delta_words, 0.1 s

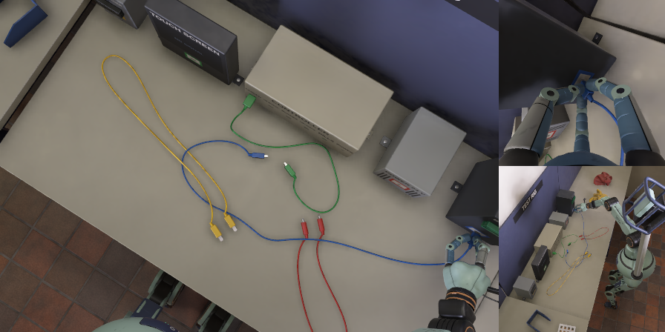R 523 1121 -49, 46 50 74, -29 87 -40, 7, tips 0 -3 144, 14 7 146, -14 8 146. Base. Camera 1184, 0 99 11, 100 0 0

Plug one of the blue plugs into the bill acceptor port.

R away 2 tipaway 0 open 5t500497499i503502499m497502499 B500500500
